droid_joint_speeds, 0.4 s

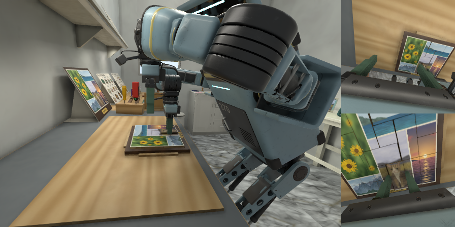R joints 129 16 -98 114 -86 82 -82, 392 -9 45, 0 0 -100, -1 -100 0, 38. L joints 135 37 -82 104 105 -103 69, 481 160 191, 0 1 -100, 0 -100 -1, 110. Torso joints 343. Base. Camera 488 651 291, -15 -96 -25, -99 14 4

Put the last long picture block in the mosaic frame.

[0.00, 0.00, 0.00, 0.00, 0.00, 0.00, 0.00, 0.52, 0.00, 0.00, 0.00, 0.00, 0.00, 0.00, 0.00, 0.00, 0.000, 0.000, 0.000, 0.000]
